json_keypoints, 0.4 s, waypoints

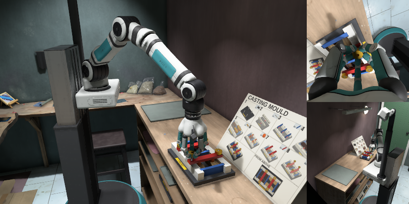R 483 -477 104, 0 0 -100, -41 91 0, 24, tips 0 -19 147, 18 -6 146, 12 16 146, -13 17 146, -20 -6 146. Base. Camera 295 -1234 584, 6 94 -33, 100 -7 -3
{"arm": {"points": [482.5, -477.5, 224.5, 492.0, -497.1, 104.4, 473.7, -456.9, 104.6], "thumb": [0.0, -18.8, 146.7], "index": [17.7, -5.9, 146.2], "middle": [11.7, 15.9, 146.3], "ring": [-12.8, 17.4, 146.5], "little": [-19.8, -6.4, 146.4]}, "base": [0.0, 0.0, 0.000]}

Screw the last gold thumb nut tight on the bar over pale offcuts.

{"arm": {"points": [483.1, -475.1, 220.3, 489.1, -488.7, 100.3, 476.7, -462.1, 100.3], "thumb": [0.0, -5.9, 139.8], "index": [7.6, -2.6, 141.1], "middle": [0.4, 2.9, 137.0], "ring": [-2.6, 4.4, 138.1], "little": [-4.1, -2.4, 138.3]}, "base": [0.1, 0.0, 0.000]}
